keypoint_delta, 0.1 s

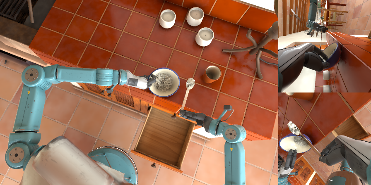R 183 893 150, -94 4 35, 11 98 16, 0, tips 15 37 124, 20 51 126, 3 49 125. L 41 902 313, 53 67 51, -82 26 51, 0, tips 16 -42 123, 23 -55 124, 2 -56 124. Camera 1857, -1 97 26, 100 1 0

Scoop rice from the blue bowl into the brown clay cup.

R500502506516500535517500534t500517493i500488495m501495497 L500500500500500500500499500t506471485i496519490m503515491
